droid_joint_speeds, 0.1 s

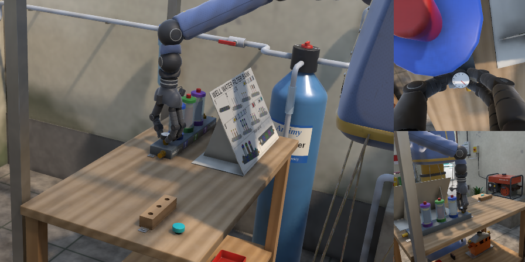R joints 83 38 -109 87 -66 -5 -23, 801 -277 73, 0 -1 -100, -95 30 0, 29, tips 0 -25 176, 15 26 178, -15 26 178. Torso joints 880. Base. Camera -21 1427 798, 36 -87 -35, -91 -41 8

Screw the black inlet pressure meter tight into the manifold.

[0.02, 0.01, 0.01, 0.04, -0.02, 0.00, 0.02, 0.82, 0.000, -0.066, 0.015, 0.000, 0.051, 0.010, 0.000, 0.051, 0.010, 0.000, 0.000, 0.000, 0.00]
